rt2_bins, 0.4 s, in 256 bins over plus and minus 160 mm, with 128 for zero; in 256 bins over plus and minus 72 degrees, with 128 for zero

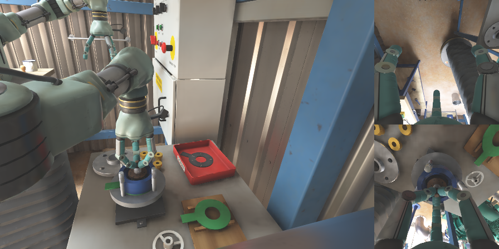R 367 -364 142, 0 0 -100, -29 -96 0, 4, tips 0 -10 145, 9 6 145, -9 5 145. L 439 220 329, 0 0 -100, 21 -98 0, 142, tips 0 82 147, 71 -41 147, -71 -41 147. Base. Camera 235 -782 462, 51 74 -43, 84 -54 5

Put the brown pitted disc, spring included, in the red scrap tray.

0 128 128 157 128 128 128 248 128 128 128 128 128 128 128 128 128 128 128 128 128 128 128 0 128 128 128 128 128 128 128 128 128 128 128 128
